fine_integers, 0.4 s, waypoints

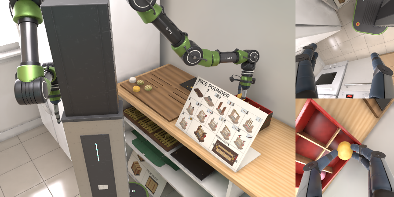R 187 -783 124, 26 -6 -96, 93 -24 27, 30, tips 0 -24 145, 12 22 146, -12 23 146. L 145 223 124, 25 1 -97, -97 -5 -25, 126, tips 0 75 145, 12 -74 147, -12 -74 147. Base. Camera -1080 -183 987, 83 -5 -56, -7 -100 -2
18691,-78323,12378,23105,17926,2526,2997,0,-2439,14471,1152,2214,14608,-1151,2322,14645,14477,22312,12366,-21386,20291,-2548,12610,0,7516,14544,1152,-7406,14654,-1152,-7406,14654,0,0,0

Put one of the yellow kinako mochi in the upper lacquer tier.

18801,-78271,9243,23102,17932,2529,1546,0,-2039,14371,1152,1835,14519,-1151,1776,14485,14482,22328,12361,-21392,20292,-2550,12610,0,7519,14542,1151,-7410,14652,-1152,-7410,14652,-5,-4,0
